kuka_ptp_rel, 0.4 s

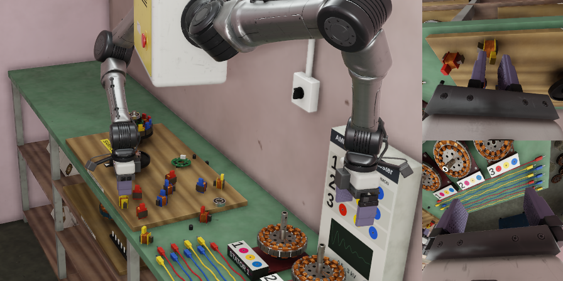R joints -43 121 -12 126 72 -30 56, 301 -447 1135, 0 0 -100, 0 -100 0, 94. L joints -31 44 -75 110 -23 -63 90, -114 196 878, 0 0 -100, 0 100 0, 22. Torso joints 620. Base. Camera -350 -1648 1893, 24 88 -42, 97 -24 4

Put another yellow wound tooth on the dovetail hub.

L: PTP_REL {A1 0.37, A2 -0.95, A3 0.26, A4 -2.27, A5 0.13, A6 1.37, A7 0.08}
L: GRIP(0.4)
